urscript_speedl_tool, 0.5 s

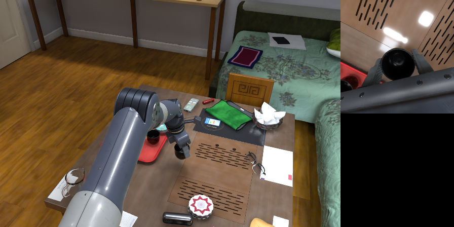R 57 824 855, 24 97 9, 41 -1 -91, 61. Base. Camera 930, 0 60 80, 100 -1 0

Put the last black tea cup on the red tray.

speedl(in_tool([-0.134, -0.185, -0.035, 0.05, 0.00, -0.13]), a=5)
rq_move(128)
set_base([0.000, 0.000, 0.000])
